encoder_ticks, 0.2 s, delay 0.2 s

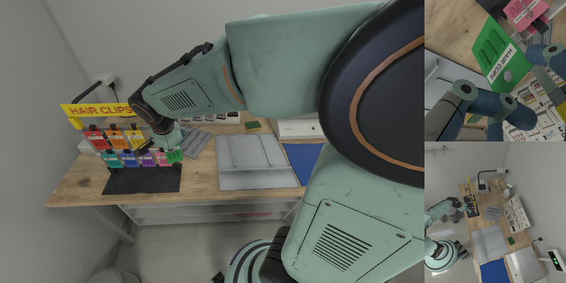R joints -19 -2 115 -19 46 44, 434 95 272, 34 -10 -94, 91 -22 35, 59, tips 0 29 103, 36 21 147, -37 21 146. Torso joints 303. Base. Camera 39 167 678, 60 -37 -71, -52 -85 0
1827,2030,3356,1828,2569,2553,59,0,29,103,36,21,147,-37,21,146,303,0,0,2048

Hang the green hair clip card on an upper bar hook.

1690,2066,3314,1641,2615,2931,44,0,29,103,31,20,146,-32,20,146,303,0,0,2048
